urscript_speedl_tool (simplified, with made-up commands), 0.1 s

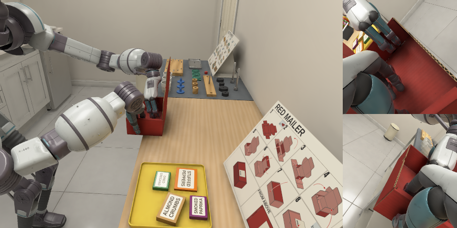R -130 568 921, 10 99 7, 8 -8 99, 4, tips 22 48 153, 30 72 154, 6 73 153. L -63 570 1086, 25 97 4, 9 -7 99, 34, tips 21 -33 153, 31 -92 156, 5 -83 154. Base. Camera 1460, 1 47 88, 100 -3 0

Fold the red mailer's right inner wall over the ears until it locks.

right: speedl(in_tool([-0.075, -0.007, 0.006, 0.03, -0.01, -0.03]), a=5)
right: rq_move(255)
right: set_thumb([0.000, 0.000, 0.000])
right: set_index([0.000, 0.000, 0.000])
right: set_middle([0.000, 0.000, 0.000])
left: speedl(in_tool([-0.066, 0.001, 0.020, -0.03, -0.01, -0.03]), a=5)
left: rq_move(169)
left: set_thumb([0.000, 0.000, 0.000])
left: set_index([-0.005, 0.028, -0.007])
left: set_middle([0.000, 0.000, 0.000])
set_base([0.000, 0.000, 0.00])
